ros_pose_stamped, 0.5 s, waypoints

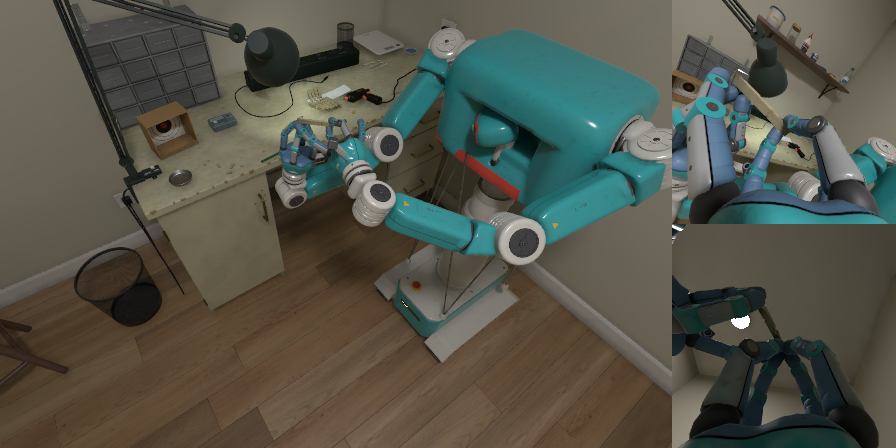R 567 -208 1080, -14 16 98, 66 -72 21, 4, tips 0 -9 123, 7 0 121, 0 9 123, -9 0 122. L 513 -175 1082, -19 -96 20, -17 24 96, 4, tips 0 8 123, 75 0 122, 0 -10 122, -76 0 122. Camera 881 372 1540, -37 -52 -77, -82 57 1
right_pose: {position: {x: 0.5672, y: -0.2085, z: 1.0803}, orientation: {x: 0.038, y: -0.099, z: -0.928, w: 0.358}}
right_gripper: {position: 0.0039}
right_thumb: {thumb_x: 0.0000, thumb_y: -0.0086, thumb_z: 0.1226}
right_index: {index_x: 0.0067, index_y: 0.0000, index_z: 0.1213}
right_middle: {middle_x: 0.0000, middle_y: 0.0087, middle_z: 0.1228}
right_ring: {ring_x: -0.0086, ring_y: 0.0000, ring_z: 0.1223}
left_pose: {position: {x: 0.5132, y: -0.1753, z: 1.0816}, orientation: {x: 0.618, y: -0.129, z: 0.008, w: 0.775}}
left_gripper: {position: 0.0042}
left_thumb: {thumb_x: 0.0000, thumb_y: 0.0080, thumb_z: 0.1229}
left_index: {index_x: 0.0751, index_y: 0.0000, index_z: 0.1216}
left_middle: {middle_x: 0.0000, middle_y: -0.0097, middle_z: 0.1224}
left_ring: {ring_x: -0.0755, ring_y: 0.0000, ring_z: 0.1220}

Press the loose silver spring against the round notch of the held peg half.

right_pose: {position: {x: 0.5683, y: -0.2082, z: 1.0763}, orientation: {x: 0.033, y: -0.095, z: -0.922, w: 0.374}}
right_gripper: {position: 0.0000}
right_thumb: {thumb_x: 0.0000, thumb_y: -0.0067, thumb_z: 0.1218}
right_index: {index_x: 0.0062, index_y: 0.0000, index_z: 0.1207}
right_middle: {middle_x: 0.0000, middle_y: 0.0043, middle_z: 0.1207}
right_ring: {ring_x: -0.0046, ring_y: 0.0000, ring_z: 0.1203}
left_gripper: {position: 0.0000}
left_thumb: {thumb_x: 0.0000, thumb_y: -0.0098, thumb_z: 0.1111}
left_middle: {middle_x: 0.0000, middle_y: 0.0136, middle_z: 0.1071}
left_ring: {ring_x: -0.0755, ring_y: 0.0000, ring_z: 0.1221}
